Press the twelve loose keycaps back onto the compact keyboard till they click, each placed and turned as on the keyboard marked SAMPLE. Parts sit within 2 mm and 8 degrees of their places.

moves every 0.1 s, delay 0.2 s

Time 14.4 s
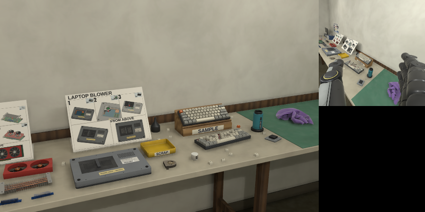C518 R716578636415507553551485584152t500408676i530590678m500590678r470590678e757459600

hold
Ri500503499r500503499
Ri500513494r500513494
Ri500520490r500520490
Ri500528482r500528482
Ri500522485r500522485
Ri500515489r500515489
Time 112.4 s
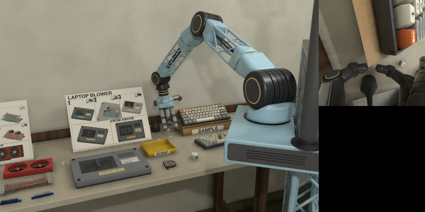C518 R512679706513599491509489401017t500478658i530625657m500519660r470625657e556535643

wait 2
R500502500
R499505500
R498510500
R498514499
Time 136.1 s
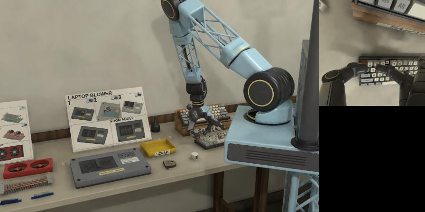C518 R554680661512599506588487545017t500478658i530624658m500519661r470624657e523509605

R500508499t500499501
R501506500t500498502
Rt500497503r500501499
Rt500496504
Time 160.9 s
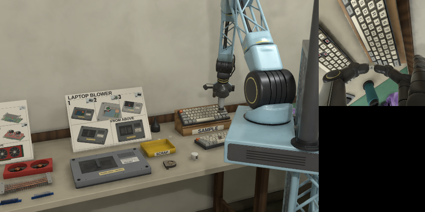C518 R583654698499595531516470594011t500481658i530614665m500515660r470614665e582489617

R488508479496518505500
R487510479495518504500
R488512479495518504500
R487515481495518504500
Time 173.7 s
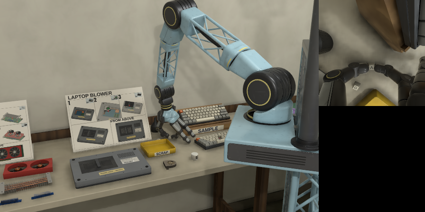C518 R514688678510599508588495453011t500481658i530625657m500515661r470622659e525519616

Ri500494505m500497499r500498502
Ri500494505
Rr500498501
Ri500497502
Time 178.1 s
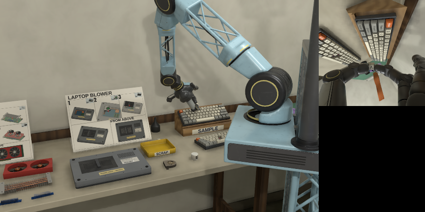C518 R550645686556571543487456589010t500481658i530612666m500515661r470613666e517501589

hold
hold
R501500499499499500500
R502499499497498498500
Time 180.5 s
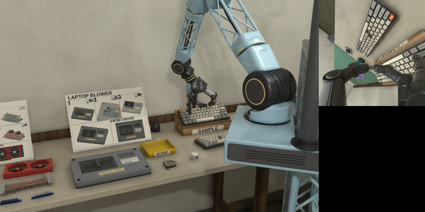C518 R565644676551585508426539555010t500481658i530612666m500515661r470613666e556489609

R507513491488487507500
R508517490489486508500m500497498
R508519490490486509500
R508519490491486509500
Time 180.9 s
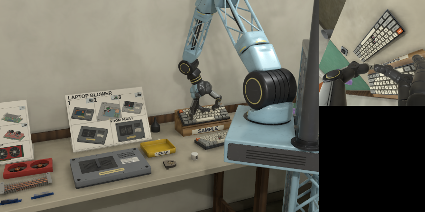C518 R568648672543590501414540532010t500481658i530612666m500515661r470613666e565489613

R507520490492486509500
R507521490493486510500
R508520490493485511500
R508520489494485511500
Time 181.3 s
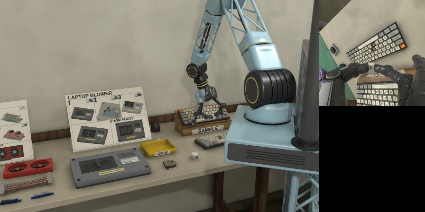C518 R571658667530595496405530505010t500481658i530612666m500514660r470613666e579491620

R507520489495485511500
R507520489495485511500
R508519489496485511500
R508519489497486512500
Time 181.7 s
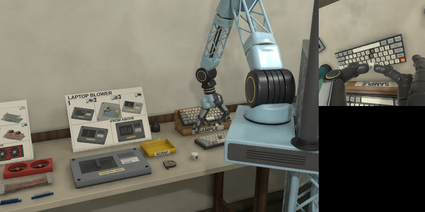C518 R574666663518598493403517483010t500481658i530612666m500514660r470613666e589494624

R506517490498487511500e544514508
R506515492499488509500
R504511494499492507500
R502506496499496504500
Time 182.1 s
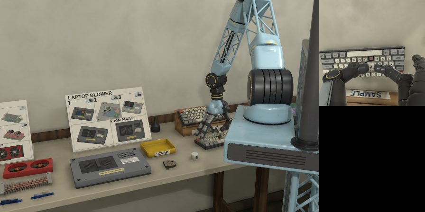C518 R577673659505599490407501462010t500481658i530612666m500514660r470613666e606499628

R501502498
R500500500500500501500
hold
hold
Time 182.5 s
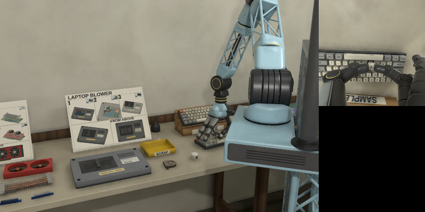C518 R578676657499599489411494455010t500481658i530612666m500514660r470613666e613502630

hold
hold
R500500499
hold
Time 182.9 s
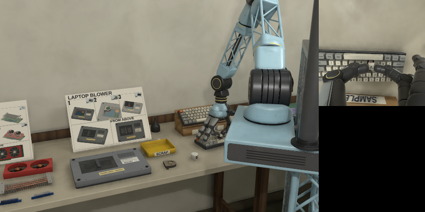C518 R578676657498599489411494455010t500481658i530612666m500514660r470613666e614503630

hold
R500500500
hold
R500502500
R500505500500499500500
R500507500
R500508500
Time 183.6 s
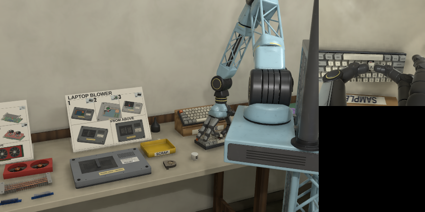C518 R578677657498599489411494455010t500481658i530612666m500514660r470613666e614503630

R500507500
R500504500t500501500m500498499r500503497
R500501500m500499500r500501499
Rt500499500m500501500r500501500
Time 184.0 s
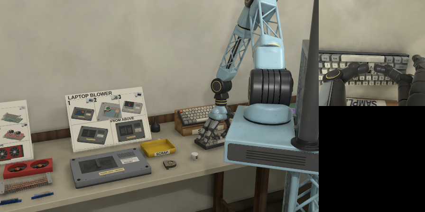C518 R578680657498599489411494454010t500481657i530612666m500515660r470613666e613505632

hold
Rt500498500
Rm500501500r500501500
Rt500496501m500503500r500501500
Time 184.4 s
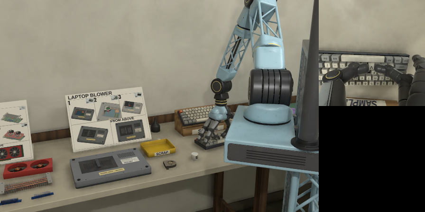C518 R578680657498599489411494454012t500481657i530612666m500516661r470613667e613505632

R500501500t500496501
Rt500496501
Rt500496501
Rr500499501
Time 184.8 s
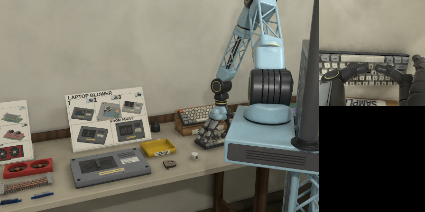C518 R577680657498599489411494454016t500479657i530612666m500518660r470613666e613505632

Rt500496502
Rt500497502r500499500
Rr500501500
Rr500501499
R500500500
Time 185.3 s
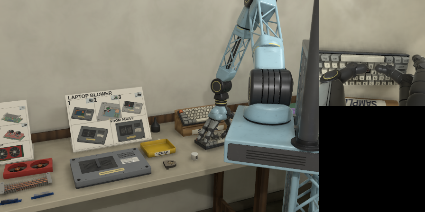C518 R577680657498599489411494454018t500477657i530612666m500518660r470612668e613505632

R500497498499500502500t500498502r500501500
R499494495498500503500t500498502r500498501
R494494493498500504500t500500501i500502499r500502499
R488495493498500504500t500503500i500507495m500501500r500506495
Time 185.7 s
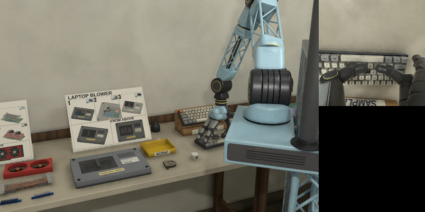C518 R577679656497599489411492454020t500475658i530612666m500519660r470614666e614505632

R489498495498500503500t500504499i500508494r500507495
R493500497499500502500i500508494r500511491
R497503498i500506495
R499506499500500501500i500504497r500508493
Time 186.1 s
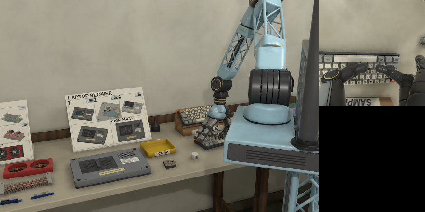C518 R573678654493599486412487455019t500477658i530619661m500519660r470615665e618505631

R501509500i500503498r500505496
R502510500r500505496
R501508500
Rt500497503
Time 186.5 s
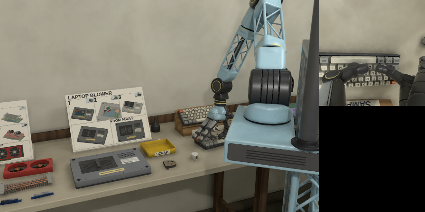C518 R573680654492599486412486455016t500480656i530625657m500519660r470622660e619507632

Rr500502498
Rt500496505
R499505499t500495505
R499502499
R497498499t500494506
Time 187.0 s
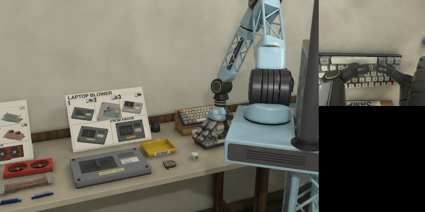C518 R574680654492599487412487455015t500481655i530625657m500519660r470623659e617507632

R490493501499499501500t500494506
R481488504500498501500t500493504m500501500
R468485508501496501500t500495500m500503500
R457484511501494500500t500499498
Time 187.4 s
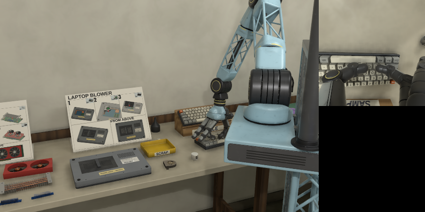C518 R572679654492599486412487454019t500477660i530625657m500519660r470623659e618506632

R450485512501494500500t500501497
R448487512502494500500t500502498
R448490512502494501500
R448493512502493501500
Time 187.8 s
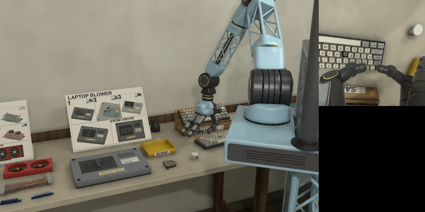C518 R555672658493599487416487448024t500474659i530625657m500522660r470623659e609504632

R448494513502493501500e474509508
R448495513502493501500e473510508
R449499512502494501500e471513509
R450505511502494501500e469516510
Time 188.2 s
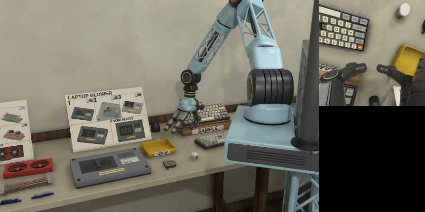C518 R533669663493599489421488440024t500475658i530625657m500522660r470623659e596506634

R453513511502494500500e468522512
R456520510502494501500
R463523509502495501500
R470520507502497501500
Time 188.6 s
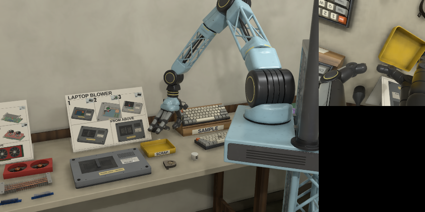C518 R512671667493599490427489432024t500475658i530625657m500522660r470623659e583514639

R480513505502498501500
R489506503
R496502501
hold
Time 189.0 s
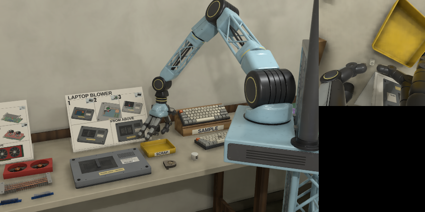C518 R498679670493599492431489428024t500475658i530625657m500522660r470623659e573523642

hold
hold
hold
hold
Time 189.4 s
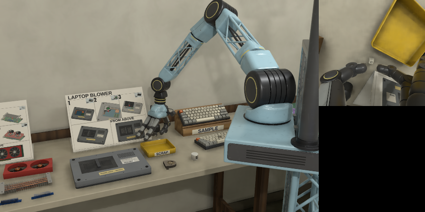C518 R497679670493599492431489428024t500475658i530625657m500522660r470623659e572524642

hold
R500502499
R499505499
R499510500
R498514500
R499516500
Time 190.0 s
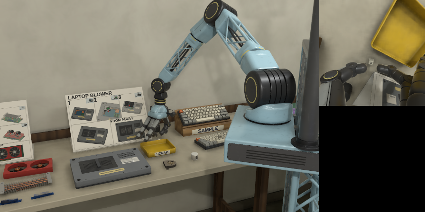C518 R497681670493599492431489428024t500475658i530625657m500522660r470623659e572524643

R499515499
R499511499
R499506499
R499504499
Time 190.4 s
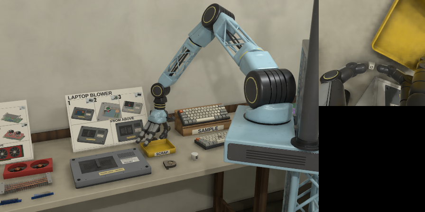C518 R497687670493599492431489428023t500476658i530625657m500522660r470623659e569529644

R499504499t500500501m500498500r500502498
Rt500503501m500495500
Rm500495500
Rm500495500
